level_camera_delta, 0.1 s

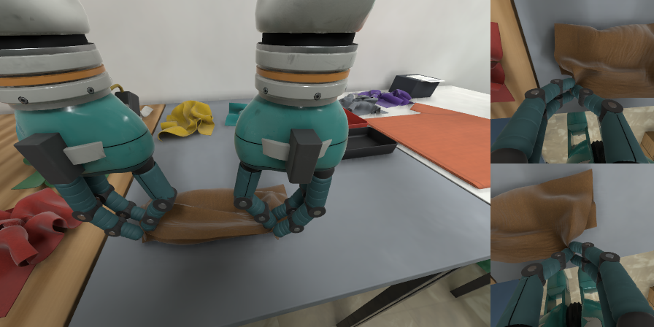R 37 183 128, 0 100 -1, 100 0 0, 0, tips 0 -7 146, 12 4 147, -12 4 147. L -125 184 125, 0 100 -1, 100 0 4, 0, tips 0 7 146, 12 -4 147, -12 -4 147. Base. Head -12 38. Camera 249, 0 61 79, 100 0 0

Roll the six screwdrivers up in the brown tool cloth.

R499480513500500500500t500514494i500489495m500488495 L500480513500500500500t500486493i500510496m500511495 B500500500
